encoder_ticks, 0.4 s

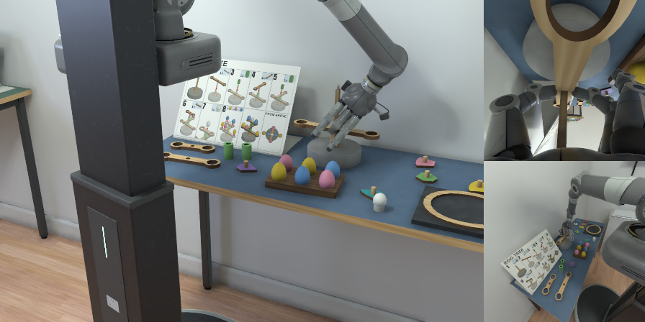R joints 10 79 -25 65 32 87 87, 632 -111 101, -11 55 -83, -97 -23 -2, 24, tips 0 -25 157, 30 94 176, 0 23 160, -30 94 177. Torso joints 936. Base. Camera -738 -926 668, 69 61 -39, 66 -75 -1
2157,2951,1766,2793,2408,3033,3033,24,0,-25,157,30,94,176,0,23,160,-30,94,177,936,0,0,2048

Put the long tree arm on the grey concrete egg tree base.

2155,2953,1765,2793,2407,3032,3035,33,0,-30,157,30,94,177,0,28,160,-30,94,177,935,0,0,2048
